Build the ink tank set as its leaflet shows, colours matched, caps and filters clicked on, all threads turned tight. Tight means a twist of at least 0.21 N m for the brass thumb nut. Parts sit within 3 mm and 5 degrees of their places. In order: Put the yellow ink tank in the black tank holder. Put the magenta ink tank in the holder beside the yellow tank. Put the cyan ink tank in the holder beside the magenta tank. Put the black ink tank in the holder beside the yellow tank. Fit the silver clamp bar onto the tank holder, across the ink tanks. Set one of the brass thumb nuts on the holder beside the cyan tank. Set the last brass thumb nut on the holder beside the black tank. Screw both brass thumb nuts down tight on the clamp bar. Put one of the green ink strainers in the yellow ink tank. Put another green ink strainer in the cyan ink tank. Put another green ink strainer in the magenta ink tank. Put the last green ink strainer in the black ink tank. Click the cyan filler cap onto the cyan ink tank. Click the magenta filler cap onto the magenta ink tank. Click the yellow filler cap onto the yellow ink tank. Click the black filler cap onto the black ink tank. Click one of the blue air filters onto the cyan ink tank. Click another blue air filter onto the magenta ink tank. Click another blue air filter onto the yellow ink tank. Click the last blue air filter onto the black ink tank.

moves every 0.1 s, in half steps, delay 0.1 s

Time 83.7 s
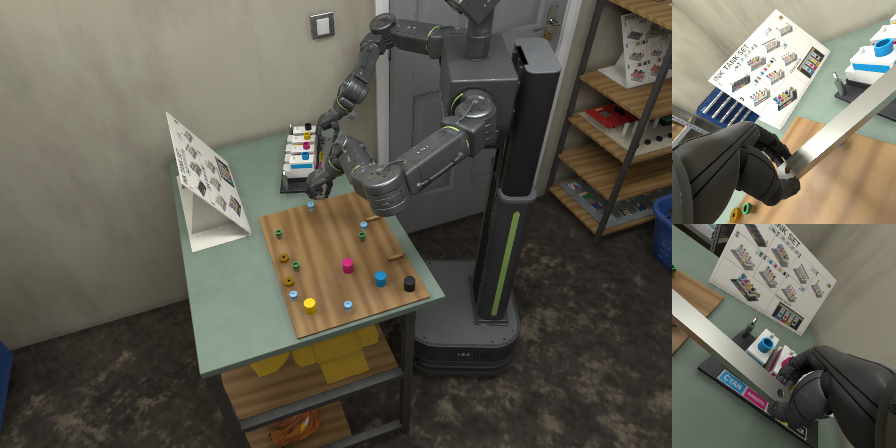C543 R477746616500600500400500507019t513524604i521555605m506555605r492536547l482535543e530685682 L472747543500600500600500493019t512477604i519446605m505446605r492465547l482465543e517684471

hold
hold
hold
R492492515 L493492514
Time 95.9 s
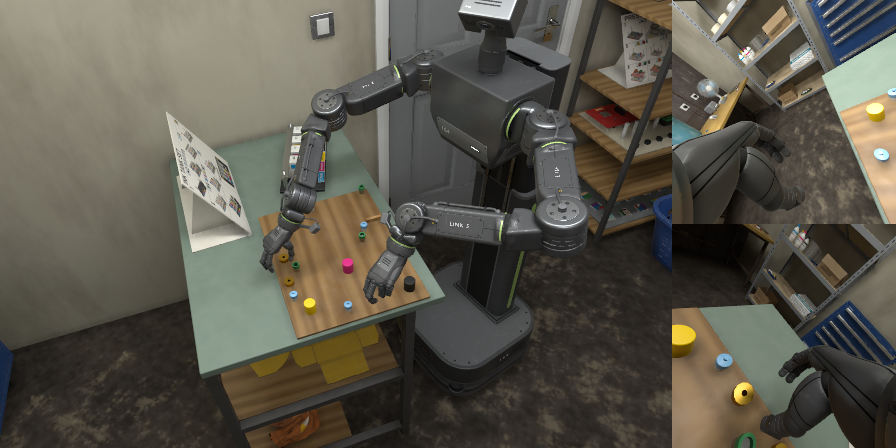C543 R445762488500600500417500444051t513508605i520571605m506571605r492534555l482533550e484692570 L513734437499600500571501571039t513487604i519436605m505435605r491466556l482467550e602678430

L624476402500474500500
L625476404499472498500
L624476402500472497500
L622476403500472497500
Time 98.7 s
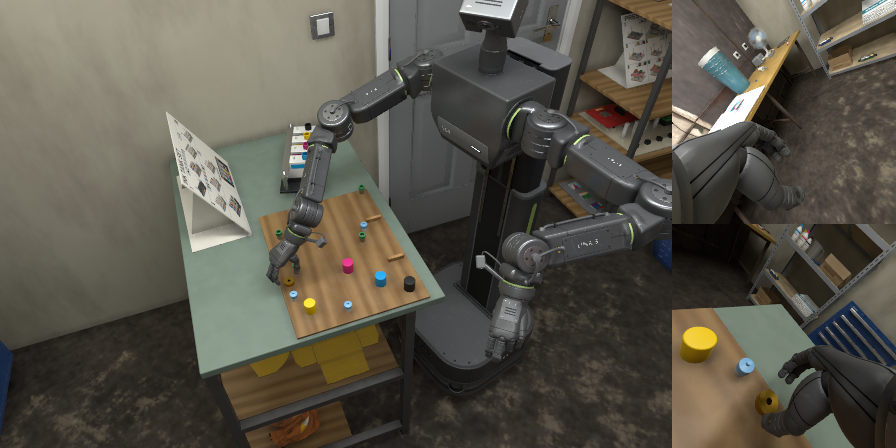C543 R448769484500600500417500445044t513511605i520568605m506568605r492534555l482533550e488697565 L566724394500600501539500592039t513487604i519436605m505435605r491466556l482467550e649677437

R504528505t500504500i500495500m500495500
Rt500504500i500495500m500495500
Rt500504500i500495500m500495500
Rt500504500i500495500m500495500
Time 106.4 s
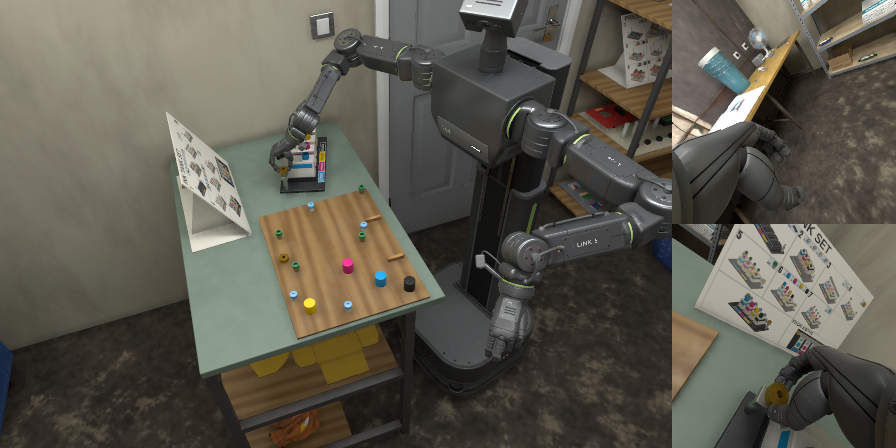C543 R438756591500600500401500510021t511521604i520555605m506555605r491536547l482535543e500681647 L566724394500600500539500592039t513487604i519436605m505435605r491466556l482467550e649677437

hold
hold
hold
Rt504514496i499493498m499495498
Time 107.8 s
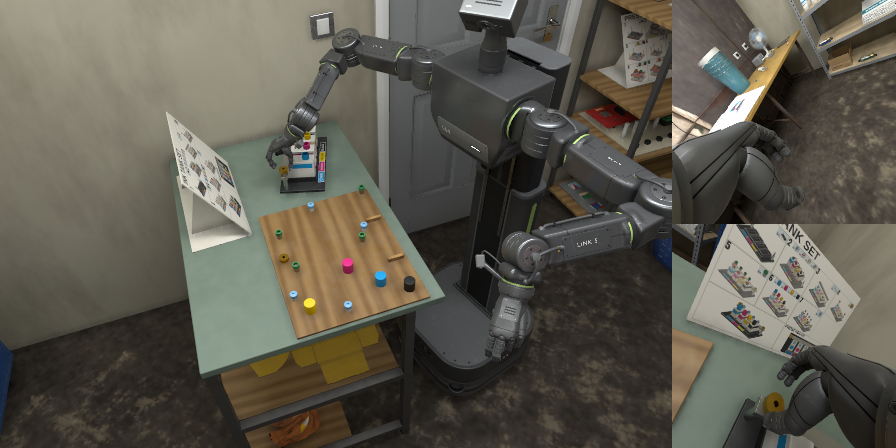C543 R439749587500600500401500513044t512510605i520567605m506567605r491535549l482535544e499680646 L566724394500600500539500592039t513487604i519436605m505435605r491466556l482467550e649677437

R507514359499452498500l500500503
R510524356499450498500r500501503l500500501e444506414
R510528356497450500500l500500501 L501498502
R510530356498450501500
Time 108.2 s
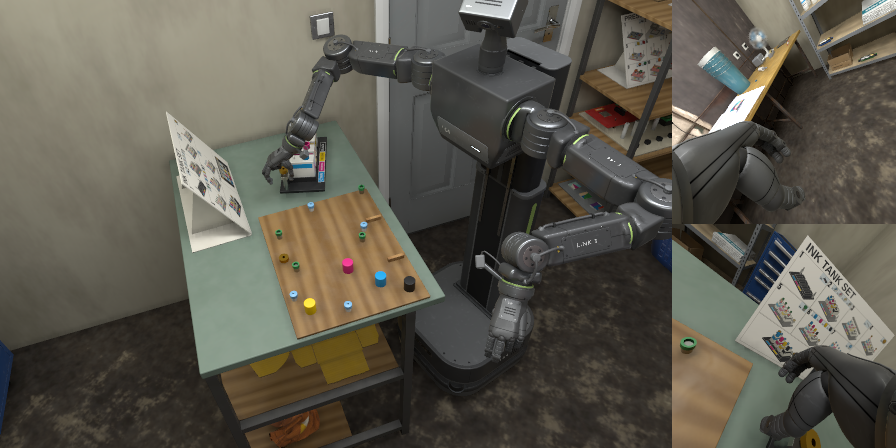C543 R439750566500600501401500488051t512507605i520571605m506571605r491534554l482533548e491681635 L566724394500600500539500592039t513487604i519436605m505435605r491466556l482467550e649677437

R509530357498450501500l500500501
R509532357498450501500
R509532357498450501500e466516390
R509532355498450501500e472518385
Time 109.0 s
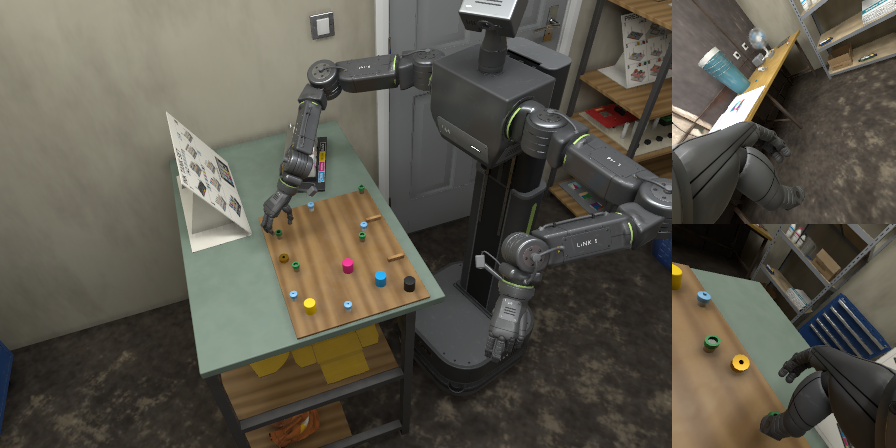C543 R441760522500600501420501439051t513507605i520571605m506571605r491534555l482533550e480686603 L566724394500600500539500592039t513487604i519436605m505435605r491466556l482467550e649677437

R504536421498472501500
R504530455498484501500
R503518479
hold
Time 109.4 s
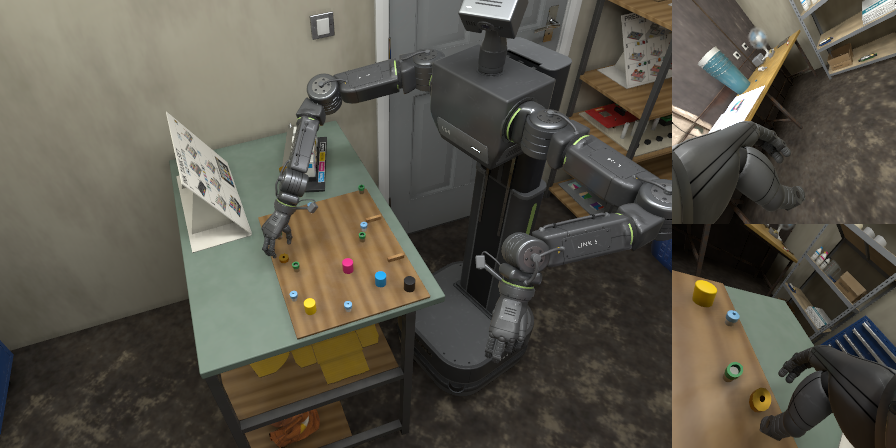C543 R442766507500600501433501426051t513507605i520571605m506571605r491534555l482533550e480689589 L566724394500600501539500592039t513487604i519436605m505435605r491466556l482467550e649677437

hold
hold
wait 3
R499500506
hold
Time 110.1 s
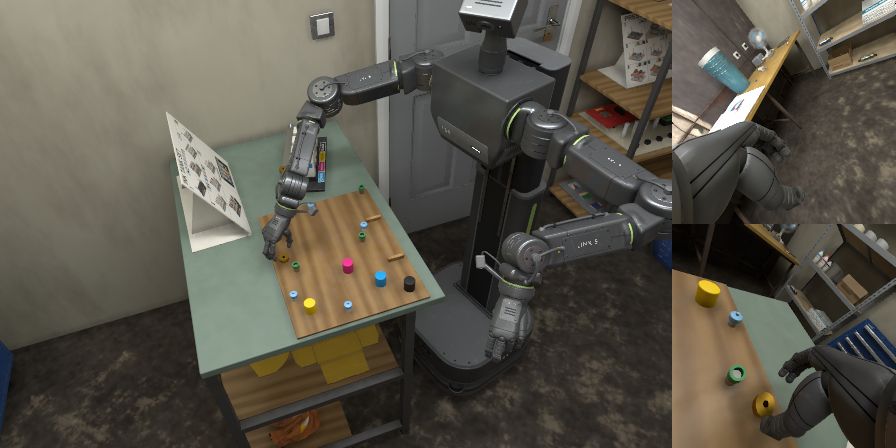C543 R442767506500600501433500425051t513507605i520571605m506571605r491534555l482533550e480690588 L566724394500600501539500592039t513487604i519436605m505435605r491466556l482467550e649677437

hold
hold
hold
R504516507t500505500i500495500m500495500
R506532511
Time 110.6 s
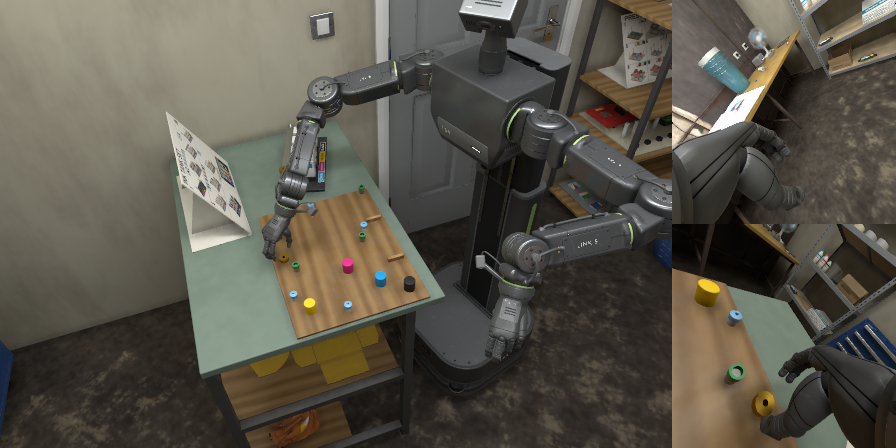C543 R442767506500600501433500425051t513507605i520571605m506571605r491534555l482533550e480690588 L566724394500600501539500592039t513487604i519436605m505435605r491466556l482467550e649677437

R506542511t500505500i500495500m500495500
R504540507t500504500i500495500m500495500
R502528506t500504500i500495500m500495500
Rt500504500i500495500m500496500
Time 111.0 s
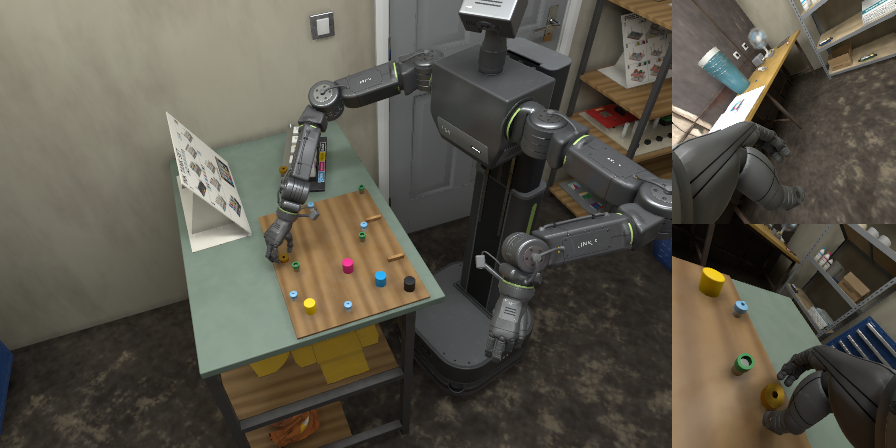C543 R443773507500600501433500425038t513513605i520564605m506564605r491534555l482533550e481693588 L566724394500600501539500592039t513487604i519436605m505435605r491466556l482467550e649677437

Rt500504500i500495500m500496500
Rt500504500i500495500m500496500
R501500502t500504500i500495500m500496500
Rt500505500i500495500m500496500
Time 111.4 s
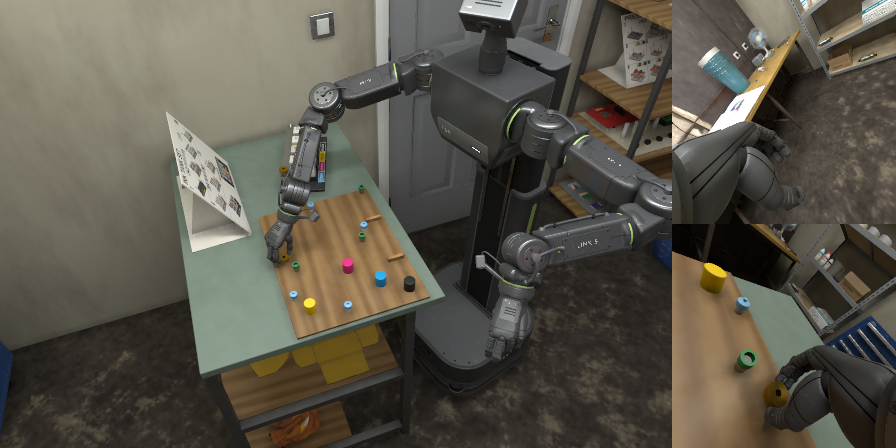C543 R443774507500600501433500425028t513518605i520558605m506559605r491534555l482533550e481694587 L566724394500600501539500592039t513487604i519436605m505435605r491466556l482467550e649677437

Rt500505500m500496500
Rt500500499i499500500m500496501
Rm500496500
Rt500505499i499496499m500499499
Rt501513498i500493498m499497498r500500499l501500499
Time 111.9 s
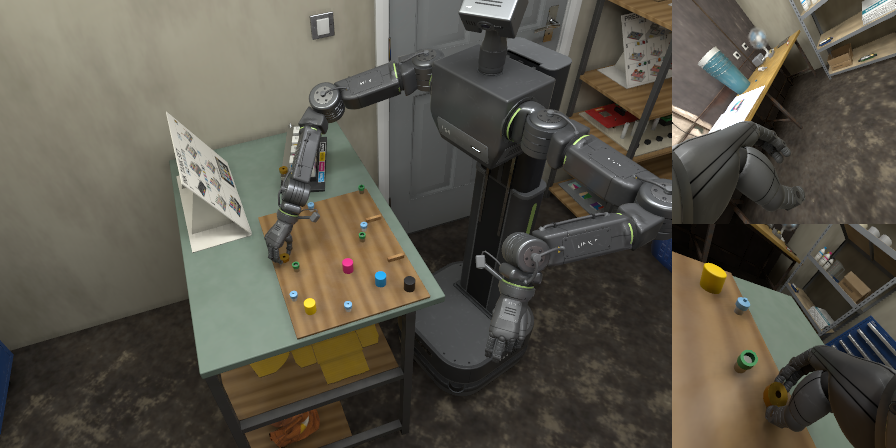C543 R443774507500600501433500425025t513518604i520557606m506554606r491534555l482533550e481695587 L566724394500600501539500592039t513487604i519436605m505435605r491466556l482467550e649677437

Rt501517497i500492498m499496498r500500497l501500498
R503494503i499492498
R501480502i498491498m500495498l501500498
R501458502r500500498l500500498
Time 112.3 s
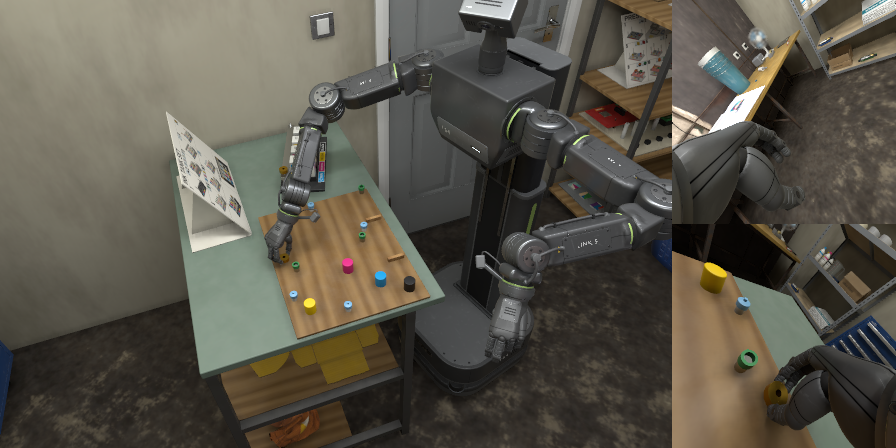C543 R443774507500600501433500425021t512522604i521556606m505554605r492534553l482533548e481695587 L566724394500600501539500592039t513487604i519436605m505435605r491466556l482467550e649677437

R500426503i498490497r500500498e491454518
R501398504t502514496r500500498l500500498e489438525
R501374504t503516496i499489497m500494498r500500498e489428527
R503364503t503518495i499488497r500500498l500501498e492428528
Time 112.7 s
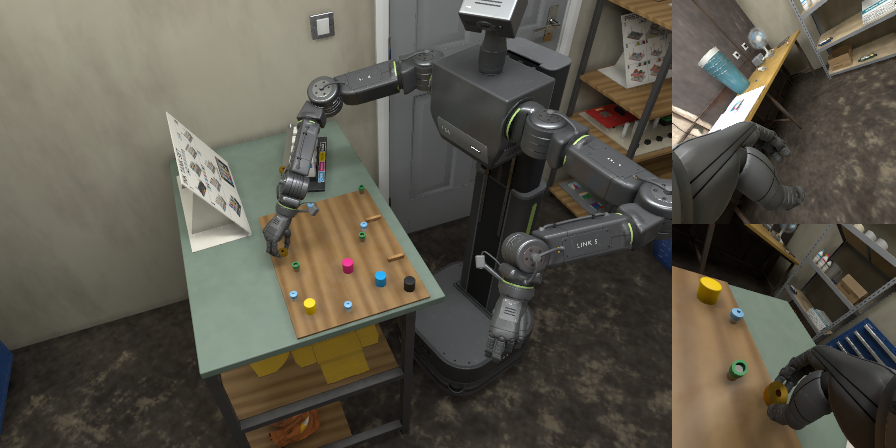C543 R443766507499600500433500425021t512522604i520556606m505554605r492534551l482533546e480689590 L566724394500600501539500592039t513487604i519436605m505435605r491466556l482467550e649677437

R503368503m500494497r500501498e495432525
R501382502i498488496r500501498e495444519
R501418502l500501499e500462513
Re501476504
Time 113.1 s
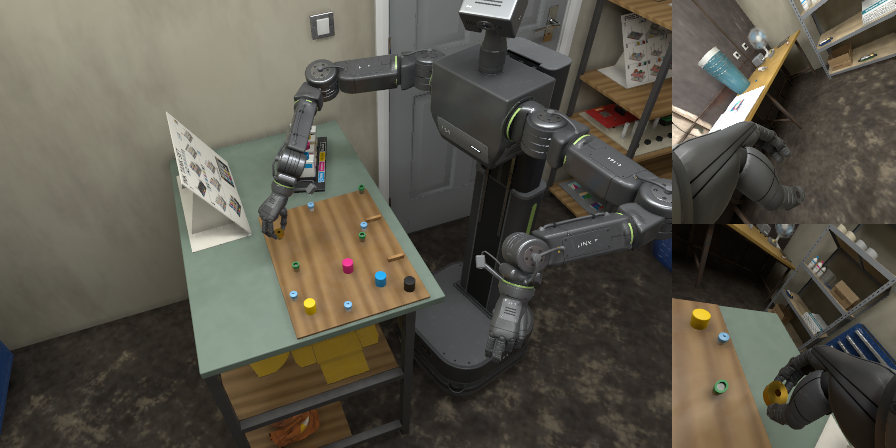C543 R443746507499600500433500425020t512522605i521556606m505553604r492535549l482534544e479679594 L566724394499600501539500592039t513487604i519436605m505435605r491466556l482467550e649677437

hold
Rm500494498r500501499
hold
R503496503
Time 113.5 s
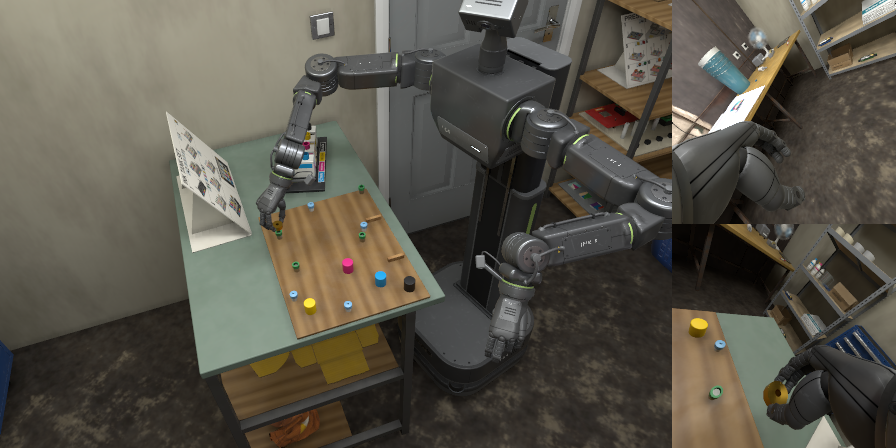C543 R443741507500600500433500425020t512522605i520556606m505553604r492535548l482535543e479676595 L566724394500600501539500592039t513487604i519436605m505435605r491466556l482467550e649677437

hold
hold
hold
B500499494
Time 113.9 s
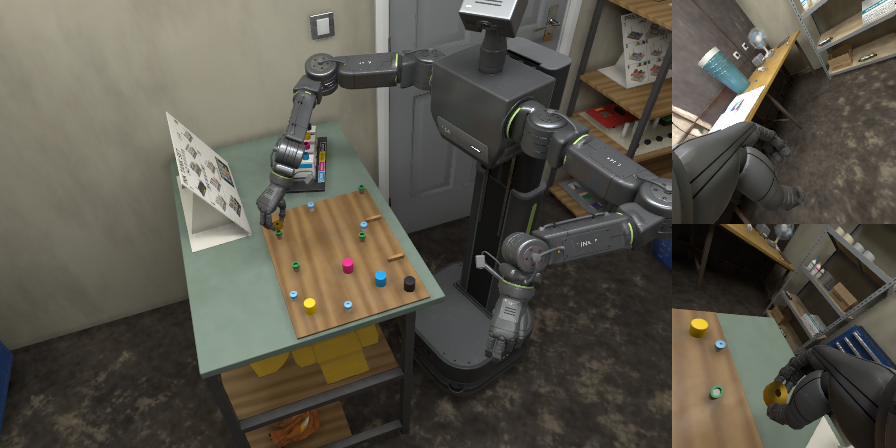C543 R443740507500600501433500425020t512522605i520556606m505553604r492536547l482535543e479676595 L566724394500600501539500592039t513487604i519436605m505435605r491466556l482467550e649677437

B500497483
B499496469
B499494456
B499492445
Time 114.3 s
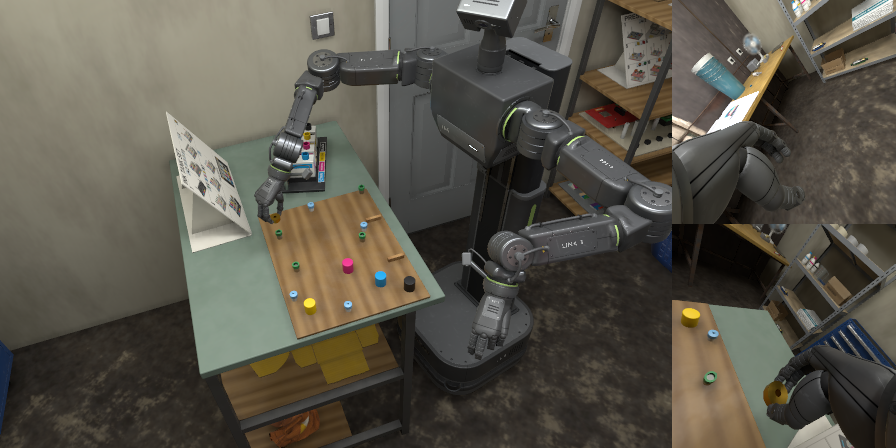C543 R440740518500600501429500430020t512522605i520556606m505553604r492536547l482535543e480676601 L556724397500600501544500590039t513487604i519436605m505435605r491466556l482467550e643677436

B499490436
B498490429
B498489423
B498489420
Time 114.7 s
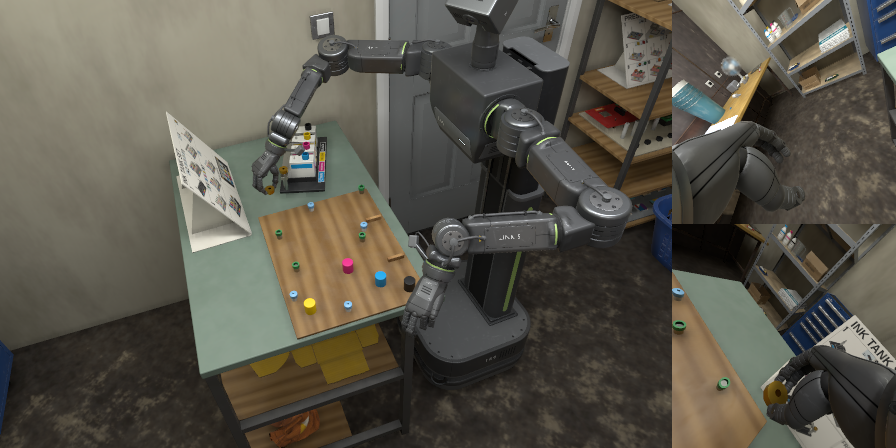C543 R433740552500600501417500444020t512522605i520556606m505553604r492536547l482535543e488676625 L524724412500600501560500580039t513487604i519436605m505435605r491466556l482467550e619677434

B498488419
B498489420
B499489424
B499490430
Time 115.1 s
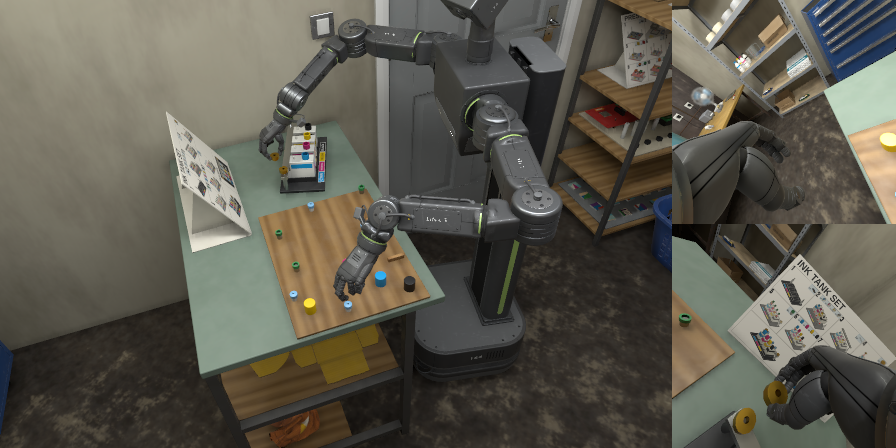C543 R434740595500600501407500464020t512522605i520556606m505553604r492536547l482535543e504676653 L491724438500600501577500564039t513487604i519436605m505435605r491466556l482467550e589677437

B499491438
B499492447
B499494459
B499496472
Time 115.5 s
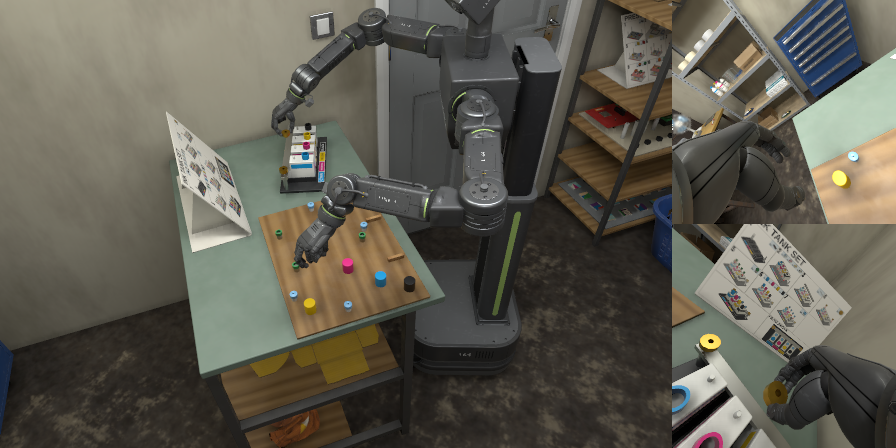C543 R441740625500600500402500481020t512522605i520556606m505553604r492536547l482535543e521676672 L471724461500600501586500550039t513487604i519436605m505435605r491466556l482467550e565677444

R502498499 B500498485
Rt504518494i498487496m500495498
hold
hold
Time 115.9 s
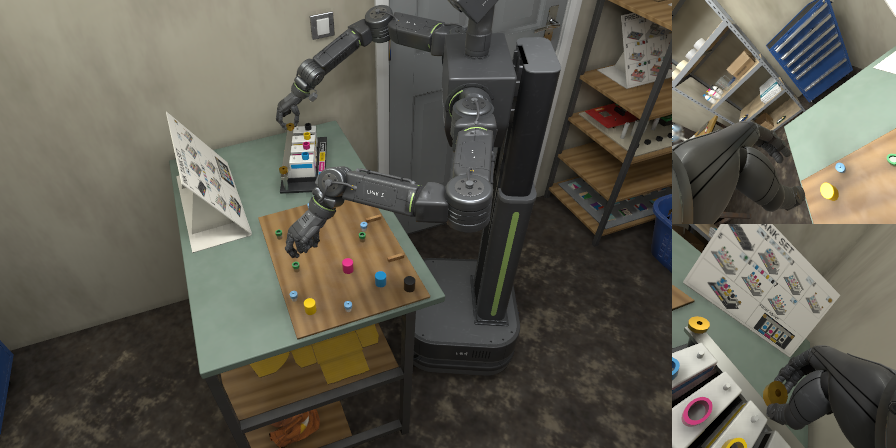C543 R443740632500600500401500484020t513522604i520556606m505553604r492536547l482535543e526676677 L467724467500600501588500547039t513487604i519436605m505435605r491466556l482467550e558677448

hold
hold
hold
hold
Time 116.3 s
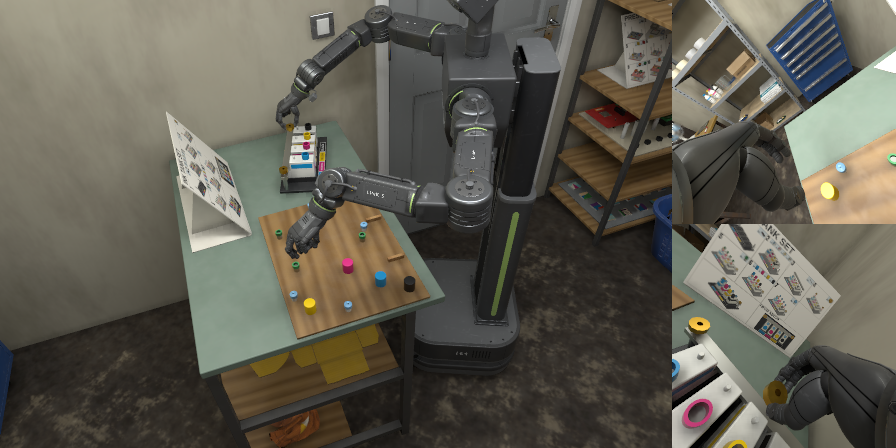C543 R443740632500600501401500484020t513522604i520556606m505553604r492536547l482535543e526676677 L467724466500600501588500547039t513487604i519436605m505435605r491466556l482467550e558677448

R503498503
R501502517500504500500
R500504534500510500500
R496510561500520500500
R494514583500526500500
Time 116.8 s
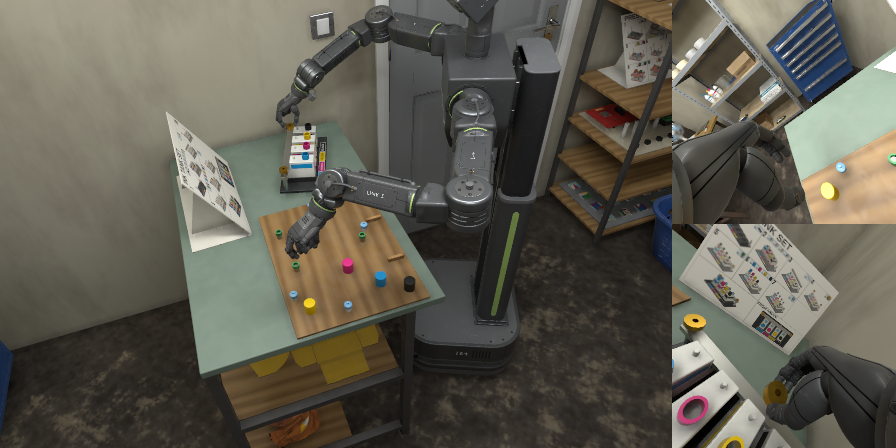C543 R443741634500600501401500487020t513522604i520556606m505553604r492536547l482535543e527676677 L467724466500600501588500547039t513487604i519436605m505435605r491466556l482467550e558677447

R490518604498534501500
R491522617498536501500t502518495e515514518
R489526621498538501500e516514516
R491528614500536500500e510514509
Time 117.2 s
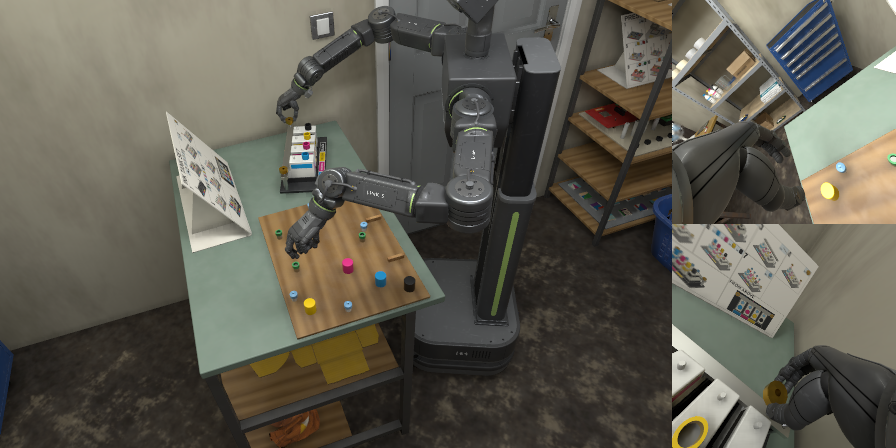C543 R441744650500600500400500504020t513522604i520556606m505553604r492536547l482535543e529678680 L467724466500600501588500547039t513487604i519436605m505435605r491466556l482467550e558677447

R493538589501528502500e501522502
R496542558501520502500e496524495
R500536531e495518494
hold
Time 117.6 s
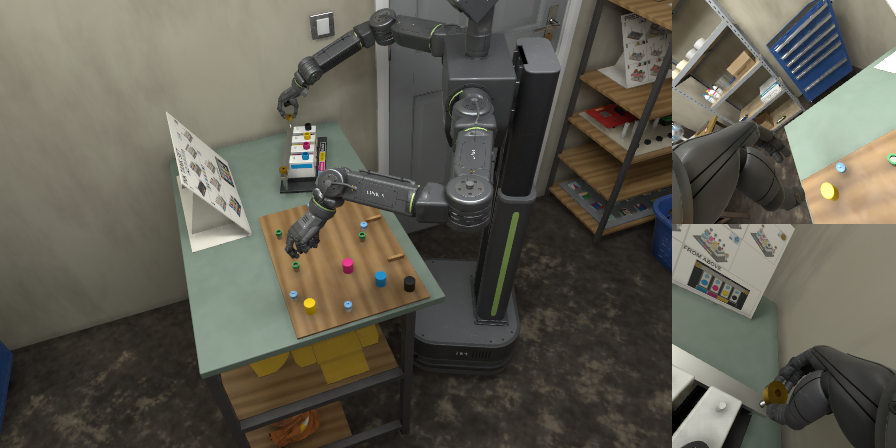C543 R440750663500600500402500519021t513522604i520556606m505553604r492536547l482535543e531680682 L467724467500600501588500547039t513487604i519436605m505435605r491466556l482467550e558677447

hold
hold
R503500500
hold
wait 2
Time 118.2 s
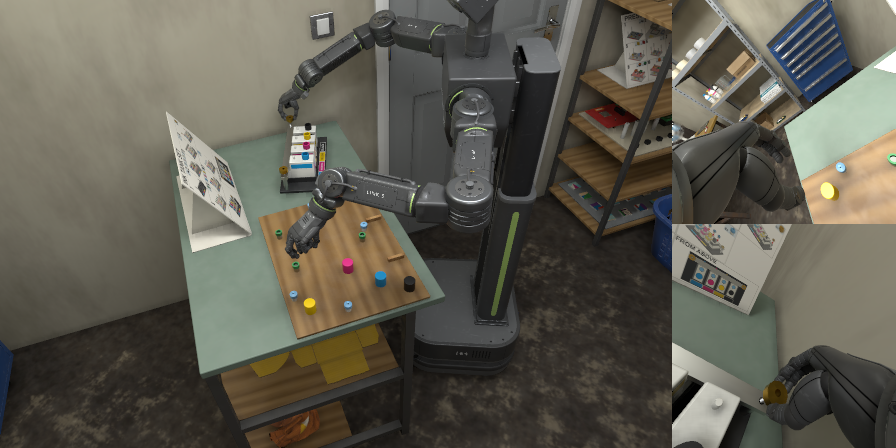C543 R439752664500600500402500520021t513522604i520556606m505553604r492536547l482535543e531682681 L467724466500600501588500547039t513487604i519436605m505435605r491466556l482467550e558677447

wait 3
R500500503
R497504503
R497508503
R500512503
R501512502
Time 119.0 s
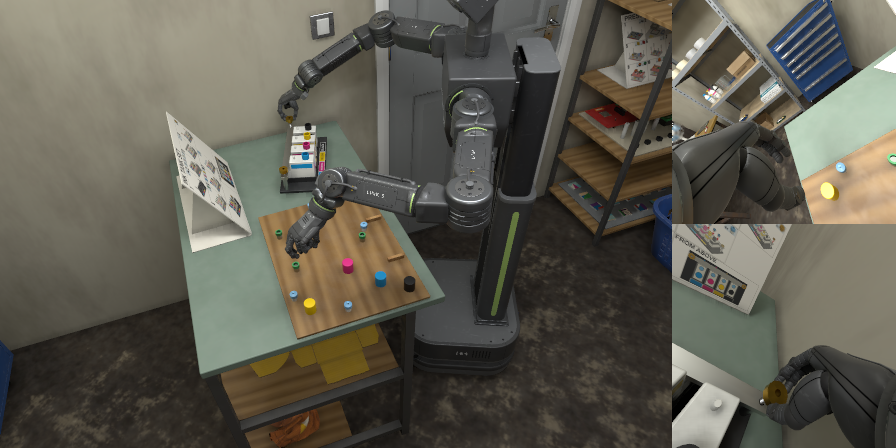C543 R439752664500600500402500520021t513522604i520556606m505553604r492536547l482535543e530682681 L467724466500600501588500547039t513487604i519436605m505435605r491466556l482467550e558677447

R503510500
R503506500t502518495i497486495m500496499
hold
hold
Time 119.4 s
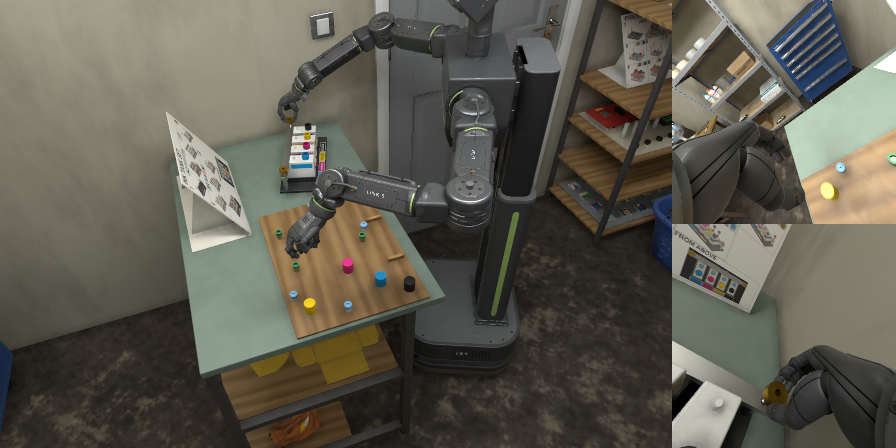C543 R439754664500600500402500520021t513521604i520556606m505553604r492536547l482535543e530683680 L467724466500600501588500547039t513487604i519436605m505435605r491466556l482467550e558677447

hold
hold
R504504502
R503508500
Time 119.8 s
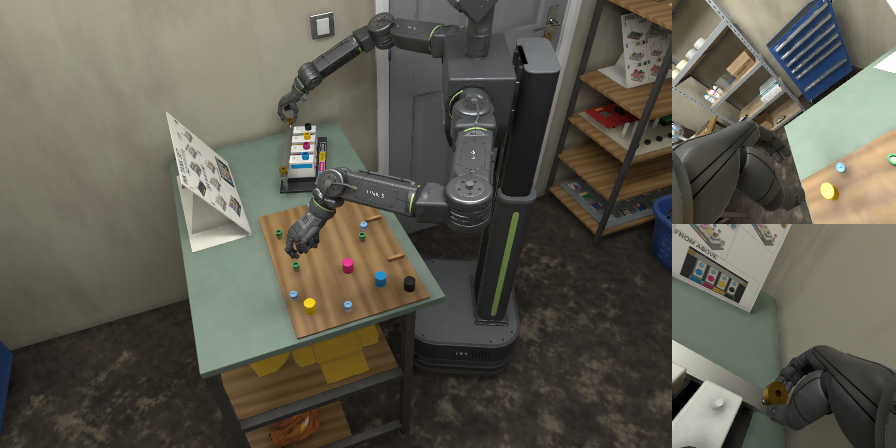C543 R439754664500600500402500520021t512521604i519555605m505553605r492536547l482535543e530683680 L467724466500600501588500547039t513487604i519436605m505435605r491466556l482467550e558677448

R503512500
R503510500500504500500
R503506500500528500500
R503502500500554500500
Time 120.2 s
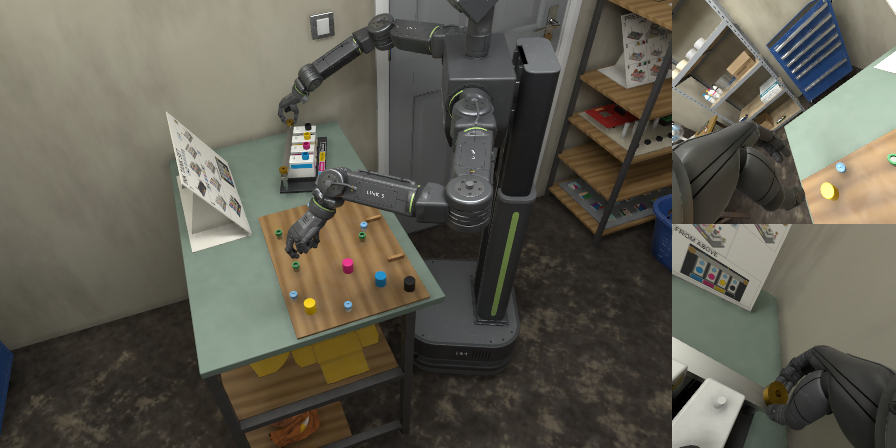C543 R439756664500600500402500520021t512521604i519555605m505553605r492536547l482535543e529684680 L467724466500600501588500547039t513487604i519436605m505435605r491466556l482467550e558677447

R503500500500578500500
R501498502500584500500e464506457
R501498502500566500500
Ri499488496
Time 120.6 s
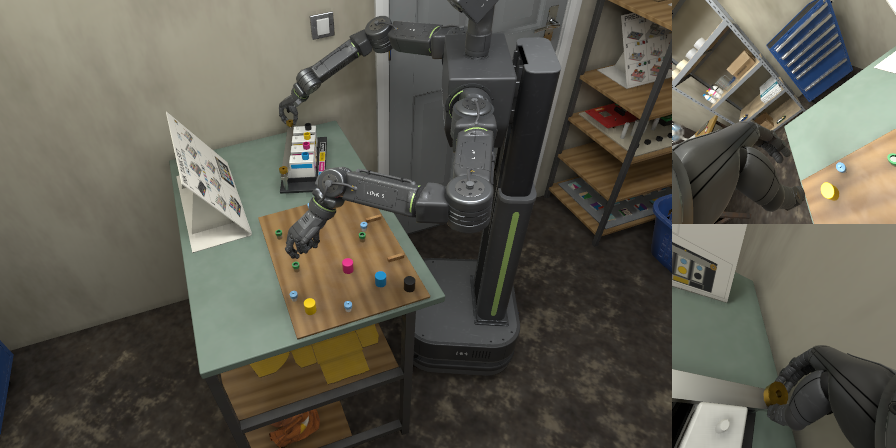C543 R439756664500600500414500550021t511521604i519555605m505553605r492536547l482535543e527685676 L467724466500600501588500547039t513487604i519436605m505435605r491466556l482467550e558677447

R501498502501518502500
hold
hold
Rt506519494i498488496
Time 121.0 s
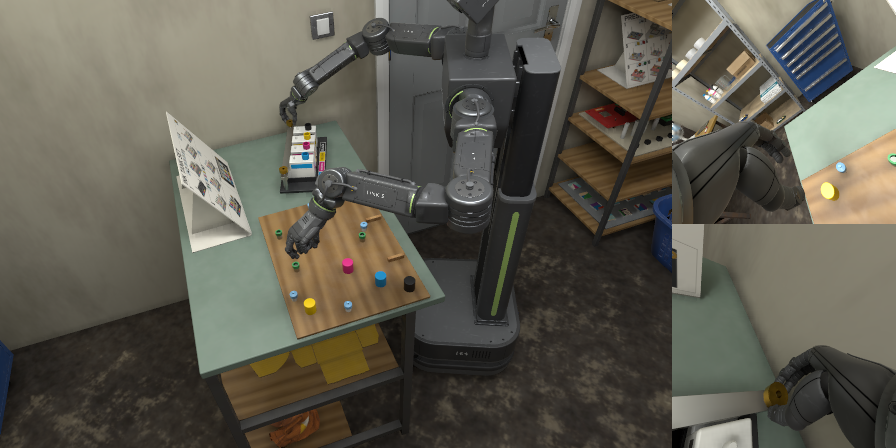C543 R439756664500600500423500564021t511521604i519555605m505553605r492536547l482535543e524685674 L467724466500600501588500547039t513487604i519436605m505435605r491466556l482467550e558677447

Rt504514497i499491498m500497499 L501500507t500502500i500497500m500497500
Rt501505499i500497499m500499499 L494504534500504500500
R501498502500498500500t499500500i500501500m500501500 L487510568500510500500t500502500
R500498500500488500500t500499500i500501500m500501500 L479518606500516500500
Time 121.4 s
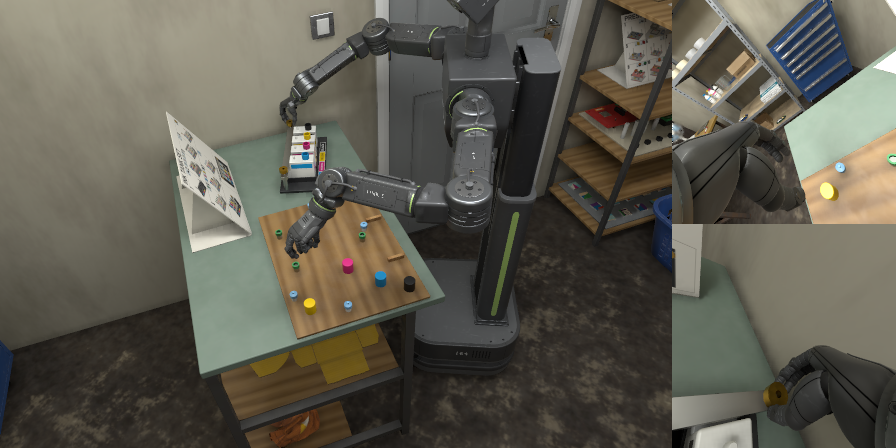C543 R439756664500600500424500565021t511520605i520555605m505554605r492536547l482535543e524685674 L467724467500600501588500547042t513488604i519434605m505433605r491466556l482467550e558677448

R502498499500476500500t500499500i500502500m500502500 L472524632500520500500
R503498497500464500500t500498500i500502500m500503500 L469526648500520500500
R504498499500456500500t501495500i500506500m500507500r500499501l500500501 L469528653500522500500
R504498499500450500500t501491500i500510500m500514500r500499504l500500502 L469526656500522500500e393504550
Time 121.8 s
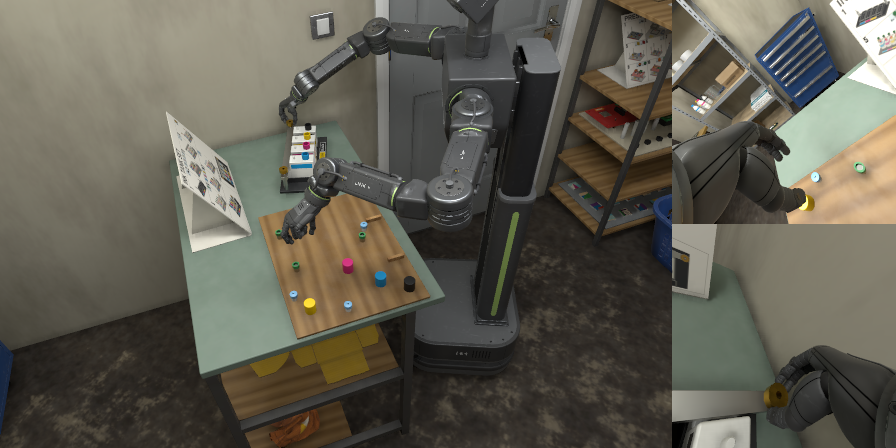C543 R439756664500600500418500557026t510518605i520557605m505556605r492536547l482535543e525685675 L462728485500600500592500539044t513489604i519433605m505432605r491466556l482467550e547678451

R504498499500448500500t502493500m500510500r500499503l501498504 L469528656500522500500e392510561
R505498496498448501500t501497500r500499506l500499503 L467526655501522502500e393508568
R505498496498452501500l501498503 L467528655501522502500
R503500497498458501500l500499502 L467528655501522502500
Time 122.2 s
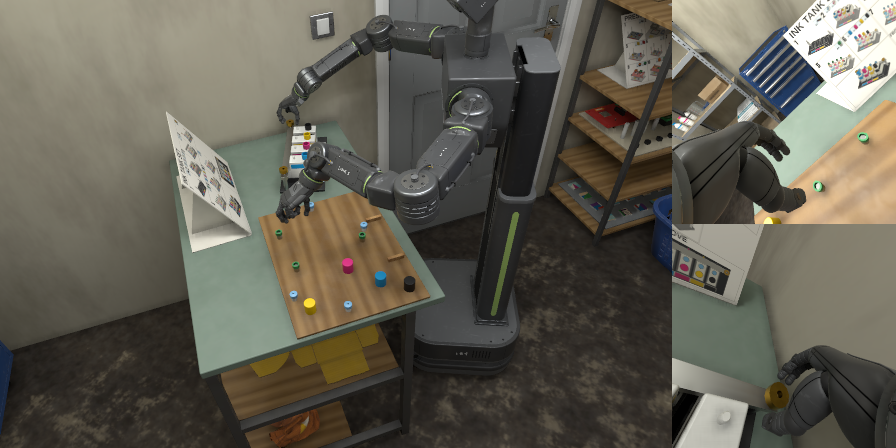C543 R439756664500600501406500533044t512511605i520567605m505568605r492534551l482534546e528684679 L457732508501600500596499528044t513489604i519433605m505432605r491466556l482467550e531679459

R503498497500468500500r500500502l501499502 L467528655500522500500
R503498500500480500500 L469528656500522500500
R503498500l500500501 L467528655500522503500e415518607
Rl500500501 L469528656500522503500e421516615
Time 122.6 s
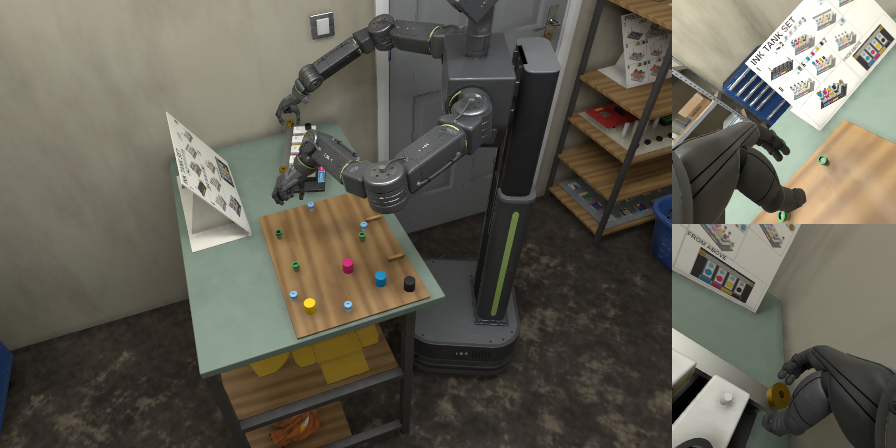C543 R439756663500600500401500515044t512511605i520567605m505568605r492534555l482532549e530685680 L452737532501600500599499517044t513489604i519433605m505432605r491466556l482467550e516682472

L467528655501522502500
L467528655501522502500
L469528653501522502500
L469528653501524502500
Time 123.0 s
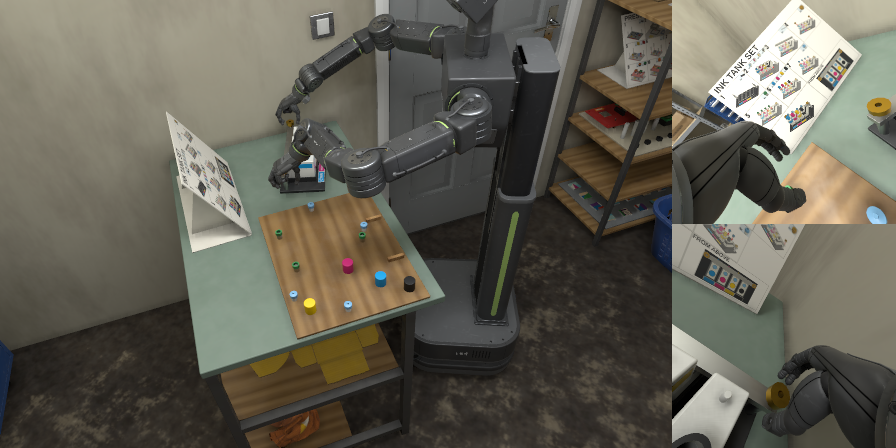C543 R439756663500600500401500513044t512511605i520567605m505568605r492534555l482532550e530685680 L446741556501600500600499505044t513489604i519433605m505432605r491466556l482467550e505685490

L469530651501522502500e468524636
L470538639501522502500e476526637
L475550623500518503500e488528627
L482558585
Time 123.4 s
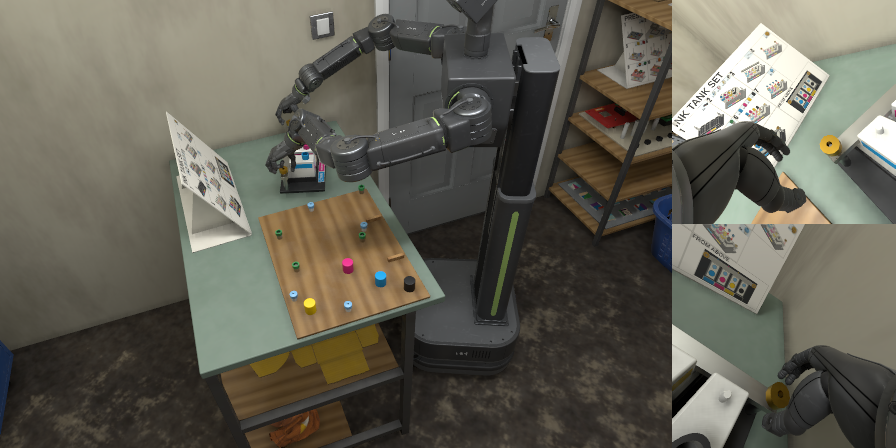C543 R439756663500600500401500513044t512511605i520567605m505568605r492534555l482532550e530685680 L441746579501600500600499493044t513489604i519433605m505432605r491466556l482467550e499689510

L490558550500508503500
L497542521
L499524506
hold
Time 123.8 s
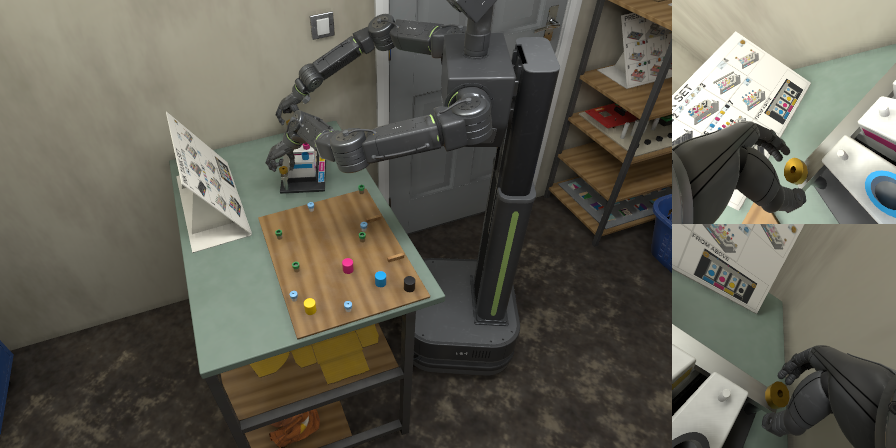C543 R439756664500600500401500513044t512511605i520567605m505568605r492534555l482532550e530685681 L439755591501600499599499488044t513489604i519433605m505432605r491466556l482467550e499693523

L500502497501500502500
hold
hold
R503498497
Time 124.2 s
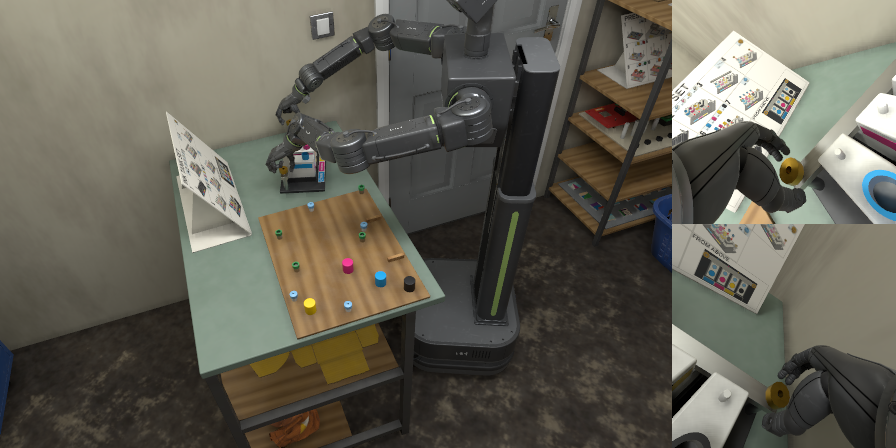C543 R439756664500600500401500513044t512511605i520567605m505568605r492534555l482532550e530685680 L438756591500600499599500487044t513489604i519433605m505432605r491466556l482467550e499694523

hold
R503498495 L502498496
R505498493 L502500493
hold
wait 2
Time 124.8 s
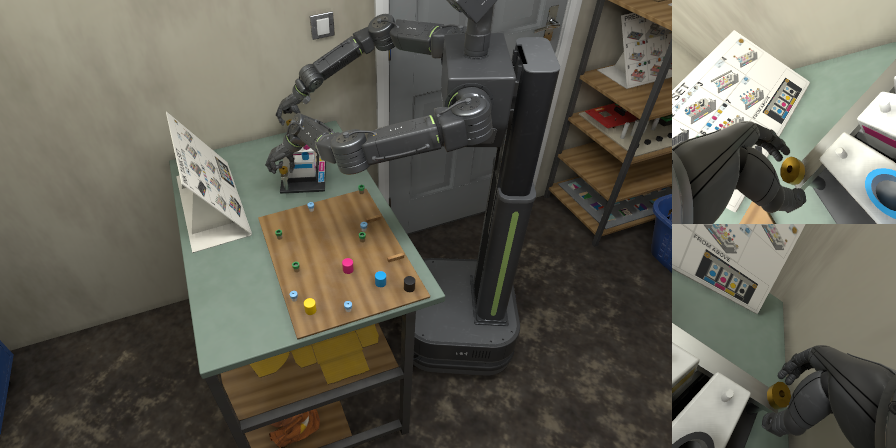C543 R439756663500600500401500513044t512511605i520567605m505568605r492534555l482532550e530685681 L438757590500600499599500487044t513489604i519433605m505432605r491466556l482467550e499694523

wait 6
R489496499 L488498502
R476496499e474500472 L475498505
R470496492500498500500 L469498497
R472498482 L470498486
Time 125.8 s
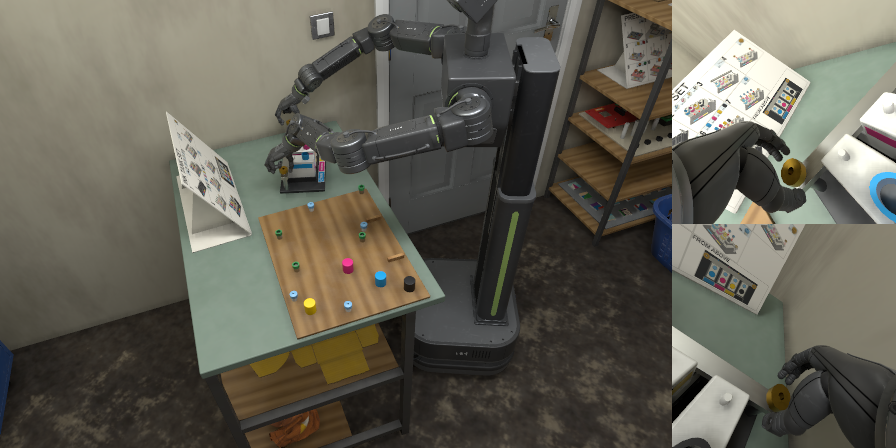C543 R438756663500600500401500513044t512511605i520567605m505568605r492534555l482532550e529685679 L437757591500600499599500488044t513489604i519433605m505432605r491466556l482467550e499695524

R472498479 L469498479
R469498482t501503500 L469498482t501494500
R466498494 L465498493t501492500
R468498506t501507500 L465500505t502490500
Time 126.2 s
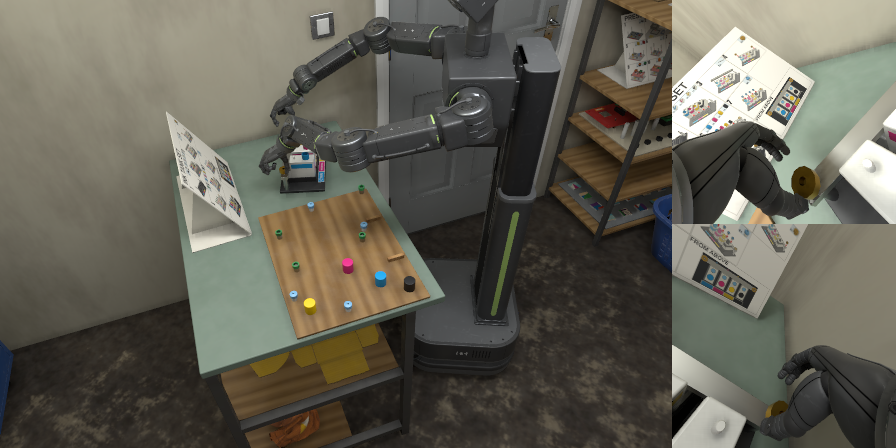C543 R434756661500600500401500512049t512506605i520567605m505568605r492534555l482532550e525685675 L432756589500600499599500487050t512495604i519433605m505432605r491466556l482467550e499695526

R476498518t499508499 L474500519t503490500
R487498529t498509499 L487498529t504491500
R501500536t496507499 L503498534
R515498537t494505499 L515498534t503498500
